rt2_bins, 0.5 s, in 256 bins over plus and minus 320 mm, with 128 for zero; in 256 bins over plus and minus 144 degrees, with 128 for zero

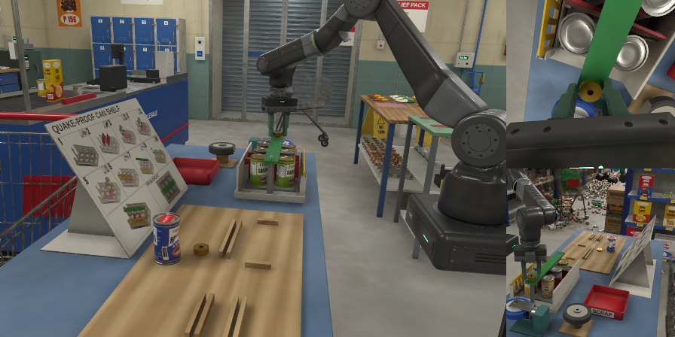R 535 -426 140, 0 1 -100, 92 40 1, 39. Base. Camera 487 913 419, 9 -95 -29, -99 -11 4

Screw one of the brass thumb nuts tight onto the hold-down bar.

0 128 128 128 128 128 123 255 128 128 128
